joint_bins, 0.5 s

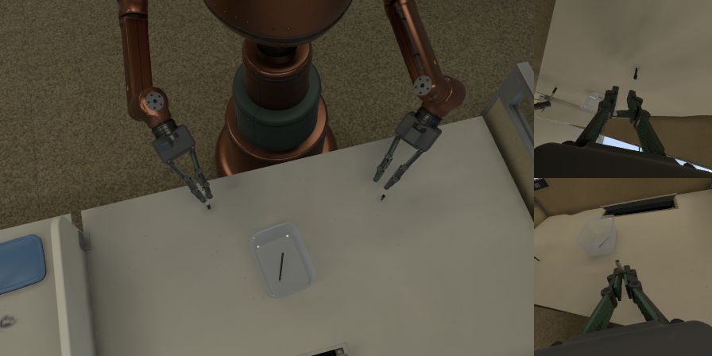R joints 15 19 -44 68 -96 28 -73, 496 68 100, 35 75 -56, 91 -42 0, 7. L joints -36 -6 34 116 57 -62 -65, 213 455 91, 70 -12 -70, 17 99 0, 22. Torso joints 621. Camera 822 474 1338, -33 -21 -92, -51 86 -1

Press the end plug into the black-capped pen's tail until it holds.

128 128 128 128 128 128 128 0 121 135 123 122 134 142 134 41 128
